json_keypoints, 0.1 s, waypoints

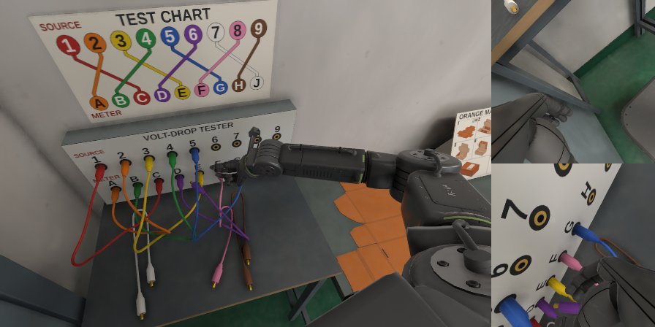R 567 -156 1061, 56 80 -23, 19 -39 -90, 29, tips 13 19 105, 20 60 105, 5 60 105, -8 34 55, -18 33 50. L 124 222 793, -34 7 -94, -94 4 34, 81, tips 13 10 103, 18 -89 104, 3 -90 105, -11 -90 102, -24 -88 86. Base. Head -26 47. Camera 123 -36 1574, 61 -30 -73, -43 -90 0
{"right": {"points": [499.7, -251.9, 1088.4, 561.9, -146.6, 1083.3, 571.2, -165.5, 1039.3], "thumb": [12.5, 18.7, 104.9], "index": [19.5, 60.0, 105.3], "middle": [5.1, 60.2, 105.1], "ring": [-8.2, 33.9, 55.4], "little": [-18.0, 33.1, 50.2]}, "left": {"points": [164.4, 214.2, 905.2, 76.3, 224.0, 809.8, 170.7, 220.0, 775.3], "thumb": [12.8, 10.4, 103.3], "index": [17.7, -89.2, 104.2], "middle": [3.4, -89.6, 105.3], "ring": [-10.5, -90.1, 102.1], "little": [-23.7, -88.0, 85.7]}, "base": [0.0, 0.0, 0.000], "head": [-0.449, 0.820]}

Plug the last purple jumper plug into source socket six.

{"right": {"points": [510.8, -238.3, 1115.3, 551.4, -135.2, 1063.3, 566.2, -168.6, 1031.3], "thumb": [12.7, 18.8, 104.9], "middle": [5.8, 60.8, 105.0], "little": [-18.1, 33.1, 49.7]}, "left": {"points": [164.1, 214.5, 905.2, 76.1, 224.3, 809.9, 170.5, 220.3, 775.4]}, "base": [0.3, -0.1, 0.001], "head": [-0.441, 0.814]}
